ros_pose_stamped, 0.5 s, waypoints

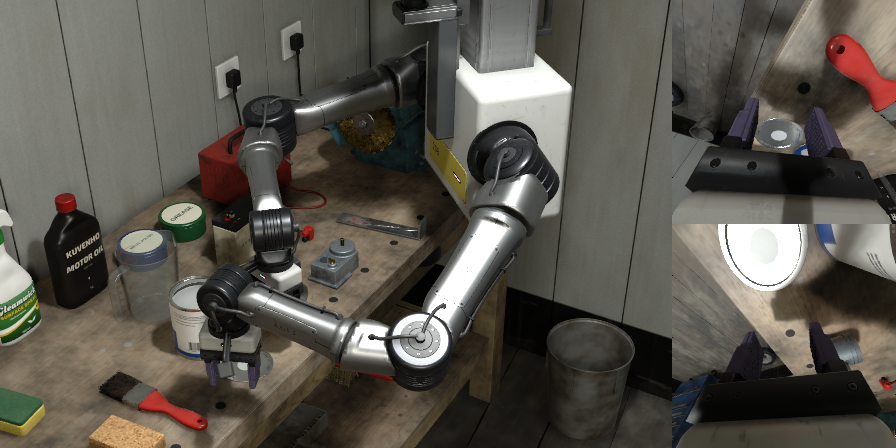R 467 156 80, 0 -1 -100, 46 -89 0, 58. L 571 292 60, 0 0 -100, 92 -40 0, 58. Base. Camera 697 1643 1191, -19 -83 -53, -97 24 -3
right_pose: {position: {x: 0.4666, y: 0.1562, z: 0.0805}, orientation: {x: 0.972, y: 0.234, z: -0.003, w: 0.002}}
right_gripper: {position: 0.0580}
left_pose: {position: {x: 0.5706, y: 0.2922, z: 0.0596}, orientation: {x: -0.836, y: -0.548, z: 0.001, w: 0.002}}
left_gripper: {position: 0.0580}
base: {forward: 0.0000, left: 0.0000, turn_left: 0.000}

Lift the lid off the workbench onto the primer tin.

right_pose: {position: {x: 0.4739, y: 0.1647, z: 0.0355}, orientation: {x: 0.971, y: 0.238, z: -0.001, w: 0.001}}
left_pose: {position: {x: 0.5742, y: 0.2655, z: 0.0346}, orientation: {x: -0.870, y: -0.494, z: 0.000, w: 0.002}}
base: {forward: 0.0000, left: 0.0001, turn_left: 0.000}
